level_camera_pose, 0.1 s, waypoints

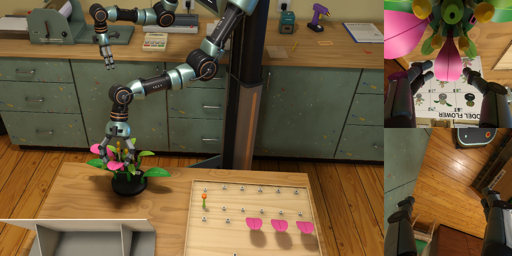R -417 868 1624, 0 100 0, 44 0 -90, 126, tips 0 -75 146, 12 74 147, -12 74 147. L -265 907 955, -10 90 -42, 98 2 -20, 57, tips 0 38 146, 12 -37 147, -12 -36 146. Base. Camera 1111, 0 62 78, 100 0 0
R396717656500600500544500410126t500500500i500500500m500500500 L434727489490590458598502480057t500500500i500500500m500500500 B500500500

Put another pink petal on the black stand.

L434726489490590458598502480064t500504500i500498500m500496500 B500501500
